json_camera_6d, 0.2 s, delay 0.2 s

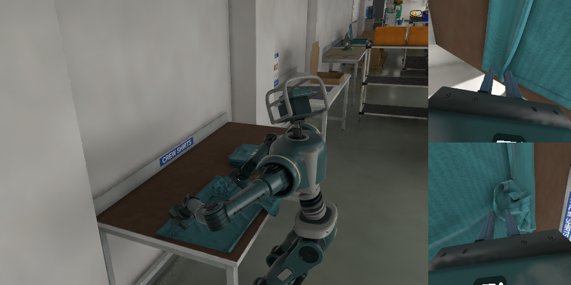R 90 260 2013, -48 67 57, -73 -67 16, 23. L -197 404 1701, -48 68 56, 74 65 -16, 24. Base. Camera 1829, -5 -93 -37
{"right": {"position": [0.090, 0.260, 2.013], "rotation": [-0.483, 0.337, -0.808, -0.729, -0.666, 0.158], "gripper": 0.023}, "left": {"position": [-0.197, 0.404, 1.701], "rotation": [0.474, -0.340, 0.812, 0.739, 0.655, -0.158], "gripper": 0.024}, "base": [0.000, 0.000, 0.000]}

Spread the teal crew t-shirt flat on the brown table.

{"right": {"position": [0.114, 0.248, 1.995], "rotation": [-0.485, 0.337, -0.807, -0.728, -0.667, 0.158], "gripper": 0.026}, "left": {"position": [-0.172, 0.392, 1.681], "rotation": [0.473, -0.339, 0.813, 0.739, 0.655, -0.157], "gripper": 0.024}, "base": [0.000, 0.000, 0.000]}
